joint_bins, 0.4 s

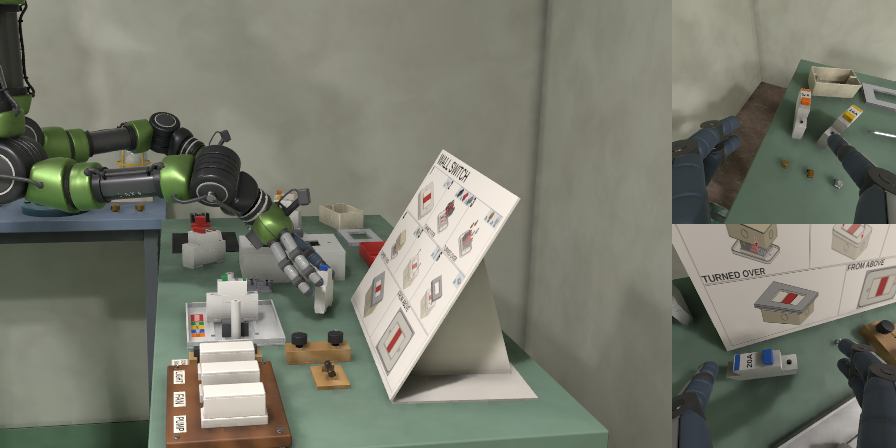R joints 18 6 91 37 -61 65, 643 -367 64, 62 -36 -70, -36 -92 16, 126, tips 0 -80 142, 12 66 147, -12 67 147. L joints 27 -6 101 58 -63 45, 583 353 82, 79 21 -57, 26 -97 0, 95, tips 0 57 145, 12 -56 147, -12 -56 147. Torso joints 705. Base. Camera 422 -1741 468, 17 96 -22, 98 -17 2

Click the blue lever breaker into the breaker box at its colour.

131 118 125 166 152 90 244 128 140 133 128 128 128 128 128 128 128 128 128 128 128 128 194 128 128 128 128 128 128 128 128 128 128 128 128 128
